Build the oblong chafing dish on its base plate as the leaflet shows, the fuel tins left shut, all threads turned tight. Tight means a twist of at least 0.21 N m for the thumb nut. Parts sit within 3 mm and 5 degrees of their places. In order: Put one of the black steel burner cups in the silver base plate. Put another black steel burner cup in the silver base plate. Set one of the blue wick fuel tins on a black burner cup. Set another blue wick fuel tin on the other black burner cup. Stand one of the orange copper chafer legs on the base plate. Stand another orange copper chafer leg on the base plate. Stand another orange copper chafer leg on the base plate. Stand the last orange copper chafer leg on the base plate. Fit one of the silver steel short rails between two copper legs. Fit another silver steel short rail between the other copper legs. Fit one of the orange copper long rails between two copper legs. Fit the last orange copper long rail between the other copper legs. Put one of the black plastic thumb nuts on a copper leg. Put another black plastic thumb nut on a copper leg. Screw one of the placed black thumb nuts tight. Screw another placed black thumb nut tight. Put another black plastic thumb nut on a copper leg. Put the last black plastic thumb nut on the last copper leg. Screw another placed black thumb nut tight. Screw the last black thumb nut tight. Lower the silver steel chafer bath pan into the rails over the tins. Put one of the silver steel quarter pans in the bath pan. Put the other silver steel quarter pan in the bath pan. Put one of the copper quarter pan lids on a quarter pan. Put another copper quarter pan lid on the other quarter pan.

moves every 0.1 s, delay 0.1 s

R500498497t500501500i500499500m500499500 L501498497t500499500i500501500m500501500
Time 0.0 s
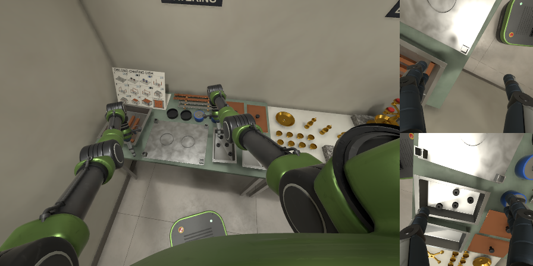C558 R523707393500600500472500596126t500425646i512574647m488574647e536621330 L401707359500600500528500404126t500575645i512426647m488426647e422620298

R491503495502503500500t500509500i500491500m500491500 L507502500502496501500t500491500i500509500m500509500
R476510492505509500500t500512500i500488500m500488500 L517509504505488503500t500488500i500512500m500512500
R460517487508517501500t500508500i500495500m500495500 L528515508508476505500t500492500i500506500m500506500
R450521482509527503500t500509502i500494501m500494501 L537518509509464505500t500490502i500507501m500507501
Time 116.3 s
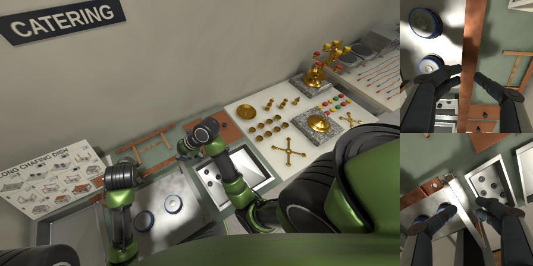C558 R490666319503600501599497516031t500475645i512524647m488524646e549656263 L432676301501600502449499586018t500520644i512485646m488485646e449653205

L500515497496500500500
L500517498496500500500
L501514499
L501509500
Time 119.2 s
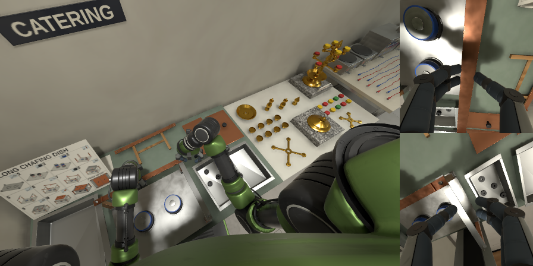C558 R490666319503600501599497516031t500475645i512524647m488524646e549656264 L432686300501600498449502586020t500522644i512484646m488484646e449653203

Lt500501500i500501500m500501500
Lt500501500i500499500m500499500
Lt500502500i500497500m500497500
Lt500503500i500496500m500496500
Lt500505500i500492500m500492500
L500500499t500506501i500492500m500492500
Lt500503501
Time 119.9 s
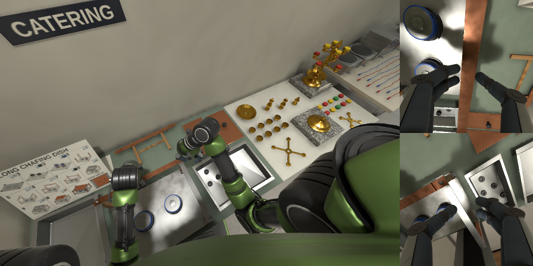C558 R490666319503600501599497516031t500475645i512524647m488524646e549656264 L432687300501600498449502586030t500526644i512479646m488479646e449653203

L500493499t500500501
L501481499i500499501m500499501
L501477499
L501483499
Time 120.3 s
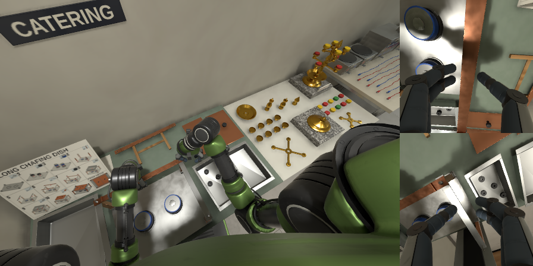C558 R490666319503600501599497516031t500475645i512524647m488524646e549656264 L432682300501600498449502586036t500527645i512474647m488474647e449653204

L500491499
hold
hold
hold
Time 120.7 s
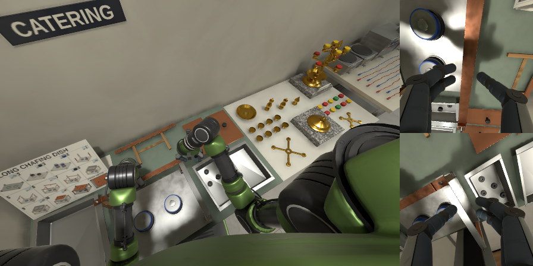C558 R490666319503600501599497516031t500475645i512524647m488523646e549656264 L432680300501600498449502586035t500527645i512474647m488474647e449653205

L498491514t500504501i500496500m500496500
L494483532t500513501i500487500m500487500
L490481554499499500500t500521500i500479500m500479500
L486486569498499500500t500523500i500476500m500476500
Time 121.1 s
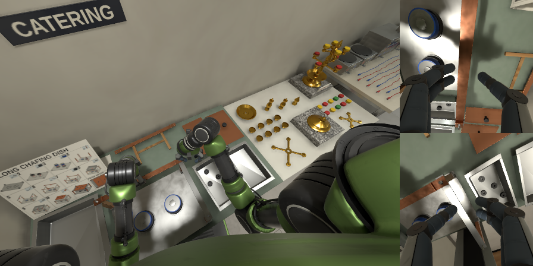C558 R490666320503600502599497516031t500475645i512524647m488524646e549656264 L430677309501600498449502586056t500538646i512464647m488464647e448656217

L484501577498499500500
L484517579i500491499m500491499
L485534576
L486546571501499501500
